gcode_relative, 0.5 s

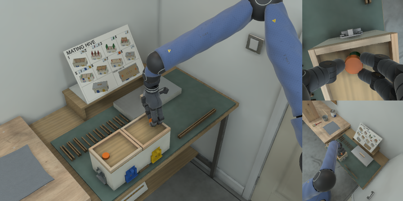R 336 -888 188, 0 0 -100, 1 100 0, 22, tips 0 -24 176, 15 21 178, -15 20 178. Base. Camera 818 -18 1189, -36 -65 -66, -87 49 -1

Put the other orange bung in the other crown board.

G91 G1 X-1.5 Y1.0 Z-4.0 A0.1 B-0.3 C0.0 S6.9
M100 (thumb) 0.0 1.3 -0.6
